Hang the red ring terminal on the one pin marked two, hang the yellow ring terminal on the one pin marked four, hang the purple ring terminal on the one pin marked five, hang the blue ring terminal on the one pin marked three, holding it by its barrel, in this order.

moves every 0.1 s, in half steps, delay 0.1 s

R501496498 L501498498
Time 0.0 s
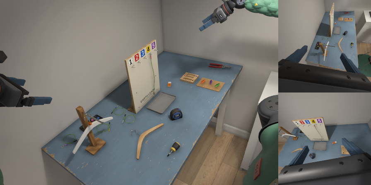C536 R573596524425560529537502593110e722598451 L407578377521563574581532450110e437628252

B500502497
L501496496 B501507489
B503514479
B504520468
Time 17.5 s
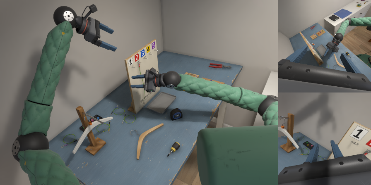C536 R469643472405514527513439578040e640673432 L460578464570563532514531406110e385627360

R458516457528482480500
R456518458527482476500
R453520463527482476500
R451522463526484475500
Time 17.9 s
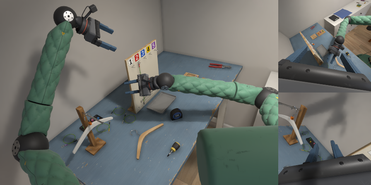C536 R459648463405525518492423563040e633661437 L460578464570563532514531406110e385627360

R450524466524484473500e444448523
R446526468521484470500
R446526475521484470500
R444530477519486468500
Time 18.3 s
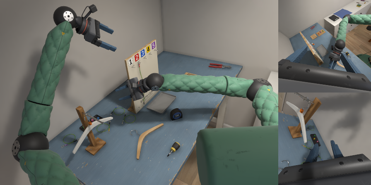C536 R448653458410541513469417547040e622650442 L460578464570563532514531406110e385627360

R446530481516486467500
R447530485514486465500
R446530489511486464500
R447532493509486465500
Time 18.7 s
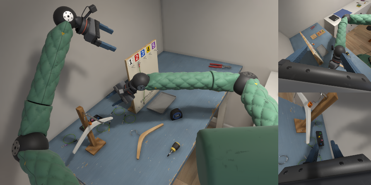C536 R436661455421560509446424535040e605641444 L460578464571563532514531406110e385627360

R449534495507484463500
R451534496505484464500
R458536498501484465500
R463538501499484465500
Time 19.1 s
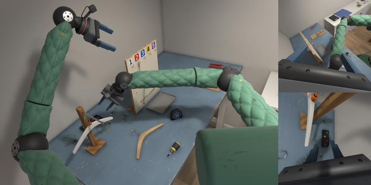C536 R425669455438579503424440525040e585634444 L460578464571563532514531406110e385627360

R468544502497484466500
R474548505495484464500
R486548508493482465500
R499548511491482467500
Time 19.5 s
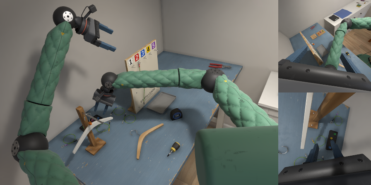C536 R420678456457590495411459518040e571632442 L460578464571563532514532406110e385627360

R509550512488482468500
R516550512486482471500
R518552512486480471500
R519558508484480471500
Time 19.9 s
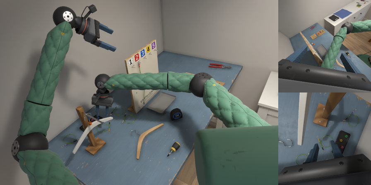C536 R421689459480596482402481507040e558635439 L460578464571563532514532406110e386627360

R517564504483482473500
R513570501486484479500
R509572496490488486500
R506562492496494493500
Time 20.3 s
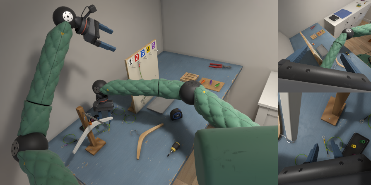C536 R424705459500595469400499495040e544643434 L460578464571563532514531406110e386627360

R506550492
R505526495
R503508497500500500500
hold
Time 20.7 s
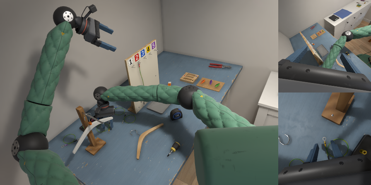C536 R424712459502595468400500494040e543647433 L460578464571563532514532406110e386627360

hold
hold
hold
hold
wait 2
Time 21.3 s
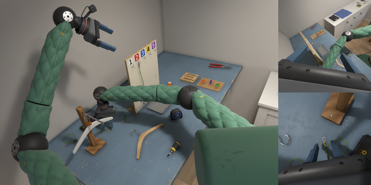C536 R424712459502595468400500494040e543647433 L460578464571563532514532406110e386627360

R504496501
R506496500
hold
hold
R501496498
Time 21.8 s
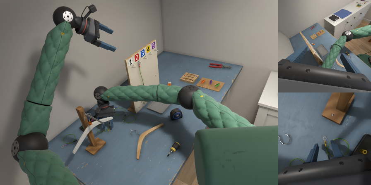C536 R425712459502595468400500494040e543647433 L460578464571563532514532406110e386627360

R501498496500500500476
R503508487500504500500
R504518476500508500500
R503522481
R503518489500504500500
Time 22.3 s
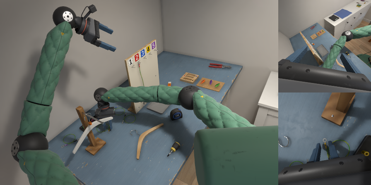C536 R425715456501595468400500498016e545649434 L460578464571563532514532406110e386627360

R502514499
R503508505
R503502510
R504500514
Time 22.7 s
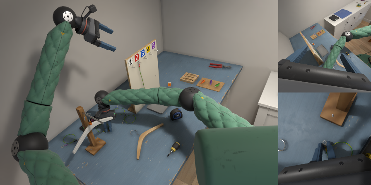C536 R425717456501595468400500498016e544650433 L460578464571563532514532406110e386627360

R503500512
hold
R503500503
hold
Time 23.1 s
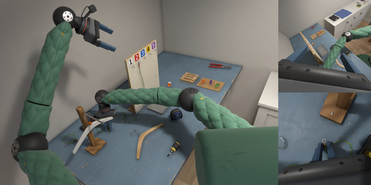C536 R425717458501595467400500498016e544650433 L460578464571563532514532406110e386627360

hold
R502500501502500499484
hold
hold
R504500499
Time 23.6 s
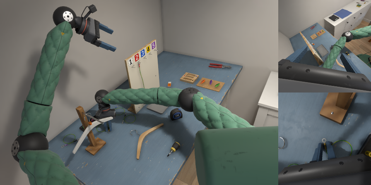C536 R424717458501595468400500498005e543650433 L460578464571563532514532406110e386627360

hold
hold
hold
R503500497500500500500
hold
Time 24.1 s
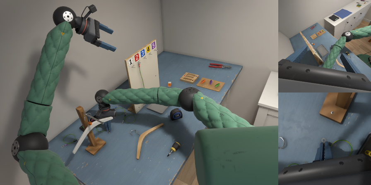C536 R424717458501595468400500498004e544650433 L460578464571563532514532406110e386627360

hold
R503484497
R503464497
R501442498501500502500e484476496
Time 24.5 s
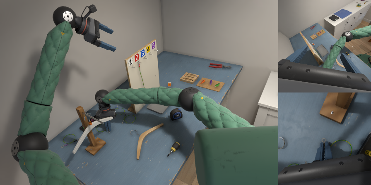C536 R425716458501595468400500499004e544648434 L460578464571563532514531406110e386627360

R501430498503502503500
R500416500507506511500
R498408501511510520500
R499410504515512527500
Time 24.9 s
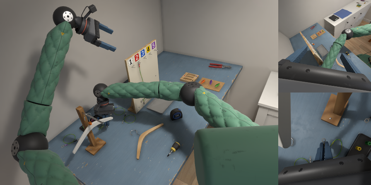C536 R424701458495596471400495501004e550639437 L460578464571563532514532406110e386627360

R502420506516514529500
R508428506515514533500
R512438507515514533500
R519444508515512535500
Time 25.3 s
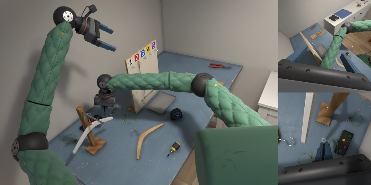C536 R425686459472595484404474509004e566634441 L460578464571563532514532406110e386627360

R521442509513510536500
R525442510511510536500
R527442509510510537500
R531440508508510539500
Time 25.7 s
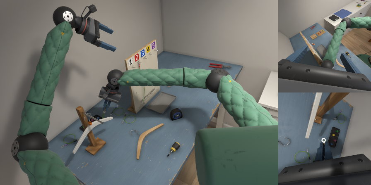C536 R429675462449586496414450513004e584635444 L460578464571563532514532406110e385627360

R533438508508508539500e578524505
R535438509506506540500
R537434509504504540500
R541436508502504541500
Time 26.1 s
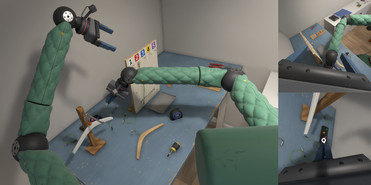C536 R435662464427569504432428513004e602639445 L460578464571563532514532406110e385627360

R542434510500504539500
R546432511498502540500
R548432510496502540500
R550432510494500541500
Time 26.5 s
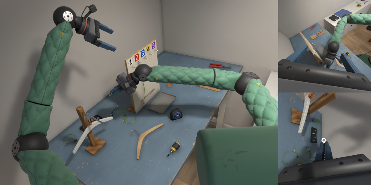C536 R444649466411546506455412515004e617647443 L460578464571563532514532406110e385627360

R552432509492500539500
R557432512487500538500e549556483
R559434512485498537500
R562436515482498536500
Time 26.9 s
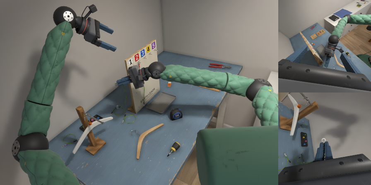C536 R455635468402521504481404522004e630656439 L460578464571563532514532406110e385627360

R562440517480498534500
R565444520477500533500
R568450522473500532500
R571458525471500530500
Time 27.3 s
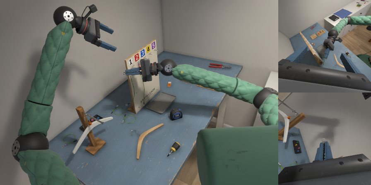C536 R468624472400498502503407535004e637669434 L460578464570563532514531406110e385627360

R571466527470500528500
R570476529470502526500
R568484532469504525500
R562490533468504521500
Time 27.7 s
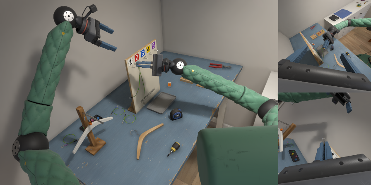C536 R482618478402481505519417552004e641679429 L460578464570563532514532406110e385627360

R561494536466504519500
R558500539463506518500
R554504542465508515500
R548506541464510513500
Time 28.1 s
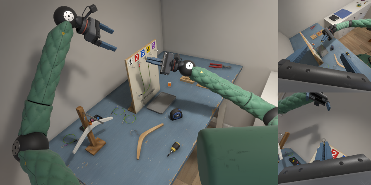C536 R496618487406469516533438571004e649687423 L460578464570563532514531406110e385627360

R546510544464512511500
R541514545463512510500
R537518546465512509500
R530520546465512507500
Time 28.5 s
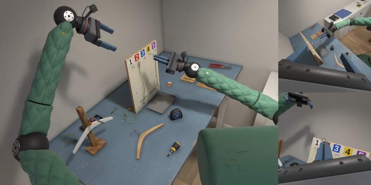C536 R506621497411468531543461582004e659680421 L460578464570563532514532406110e385627360

R529524546462514506500
R527526549466514503500
R525532556467516500500
R519536565467516500500
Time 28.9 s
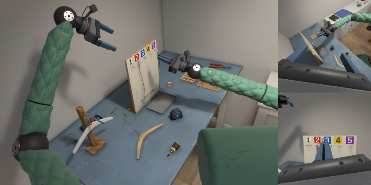C536 R511626506415473545551482584004e666667421 L460578464570563532514531406110e385627360

R508536570471514499500e483448521
R483528562479510497500
R460516544489506499500
R454504530496502499500
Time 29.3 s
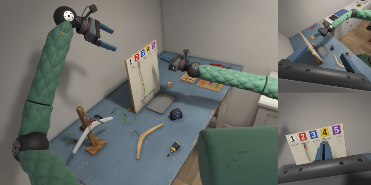C536 R511634521420483558559499581004e663653426 L460578464570563532514531406110e385627360

R462502520
R480496511
R492496500
hold
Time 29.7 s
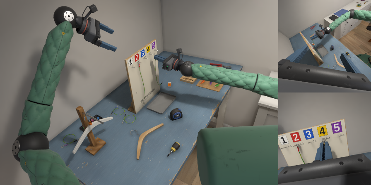C536 R505635526420484558559500581004e658653429 L460578464570563532514531406110e385627360

hold
hold
hold
hold
